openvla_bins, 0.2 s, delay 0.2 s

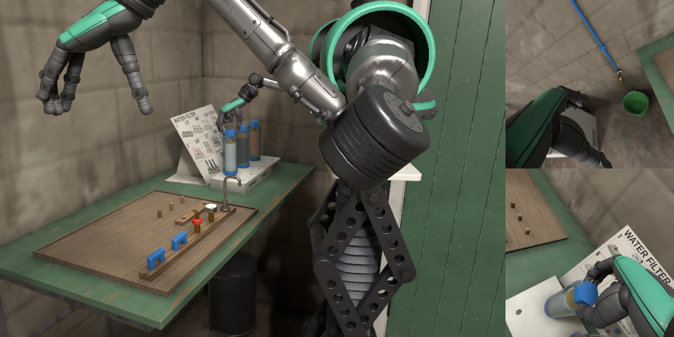R -89 -146 1539, -1 95 30, -100 2 -9, 32, tips 15 24 124, 24 71 125, 6 71 125, -10 40 63, -21 39 56. L -204 -87 534, -1 95 30, 100 3 -7, 96, tips 15 12 123, 21 -106 124, 4 -106 125, -13 -107 122, -28 -104 102. Base. Camera 542, 1 -95 -30

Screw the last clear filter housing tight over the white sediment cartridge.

128 129 127 128 199 151 46 128 128 128 128 128 128 128 128 128 128 128 127 127 127 127 128 128 128 128 128 128 255 128 128 128 128 128 128 128 128 128 128 128 128 128 128 128 128 128 128
